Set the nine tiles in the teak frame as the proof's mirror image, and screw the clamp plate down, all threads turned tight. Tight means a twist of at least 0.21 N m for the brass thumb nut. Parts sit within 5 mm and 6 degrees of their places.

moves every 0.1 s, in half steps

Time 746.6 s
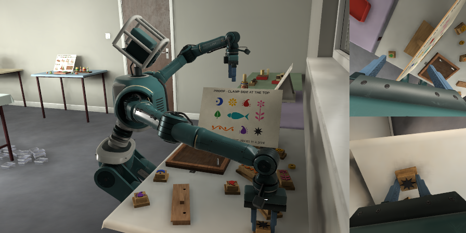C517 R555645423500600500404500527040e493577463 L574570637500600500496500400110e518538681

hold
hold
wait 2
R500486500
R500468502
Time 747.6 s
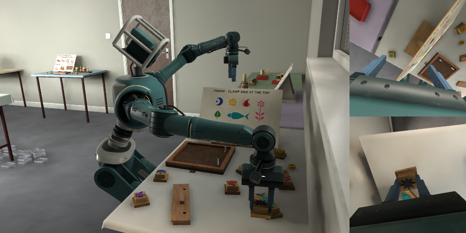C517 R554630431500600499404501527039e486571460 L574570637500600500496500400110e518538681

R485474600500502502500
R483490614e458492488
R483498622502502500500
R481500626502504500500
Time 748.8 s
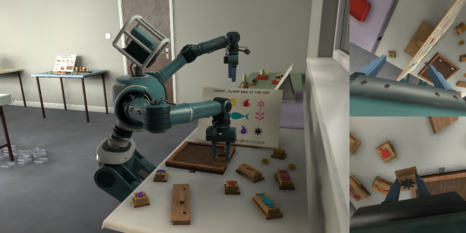C517 R538627509500600499406501534039e481567459 L574570637500600500496500400110e518538681

R459500620502504500500e558478529
R459502620e566472537
R459502620502504502500
R459500620502504502500
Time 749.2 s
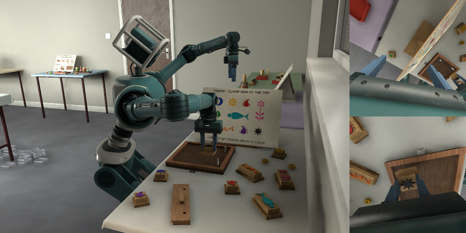C517 R529627535501600499407501536039e496561467 L574570637500600501496501400110e518538681

R461500622502504502500
R461502622502504502500e587470589
R459502622e583470605
R461500622502502500500e575474615
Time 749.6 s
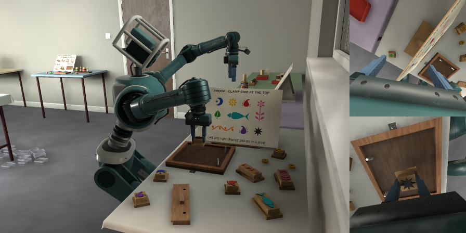C517 R521627561500600499408501538039e515554486 L574570637500600500496501400110e518538681

R461508620
R463518614
R471528588
R482536554
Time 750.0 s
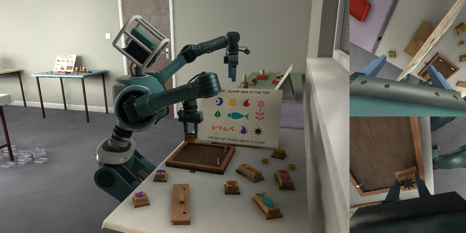C517 R514631582500600499408501539039e527553511 L574570637500600500496500400110e518538681

R492532526
R498516510
R500506502
hold
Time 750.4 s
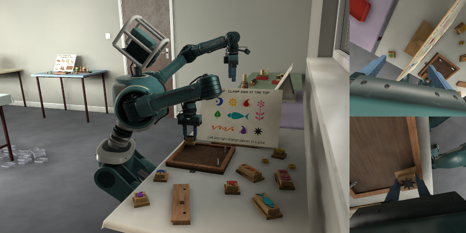C517 R513635584500600500408500539039e529556515 L574570637500600500496500400110e518538681

hold
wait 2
R504504500500502500500
R508510502
R506514502500502500500
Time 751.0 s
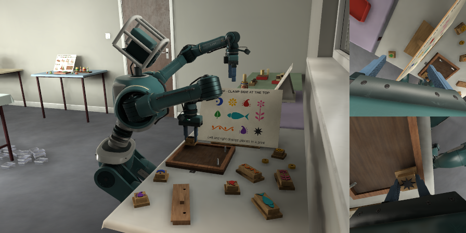C517 R514636584500600500408500540039e529557515 L574570637500600500496500400110e518538681

R502514500
R500516500
R500518500
R498514502
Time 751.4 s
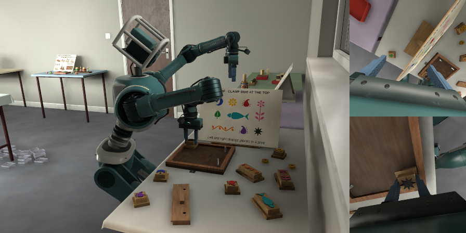C517 R515640584500600500408500540039e530559516 L574570637500600500496500400110e518538681

R498510506
hold
R500504502
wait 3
R500500500
hold
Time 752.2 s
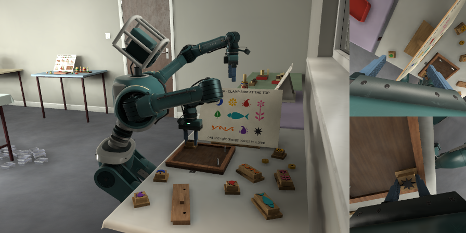C517 R514641584500600500408500540039e530560517 L574570637500600500496500400110e518538681

hold
hold
R500500500500500500510
R500500500500500500507
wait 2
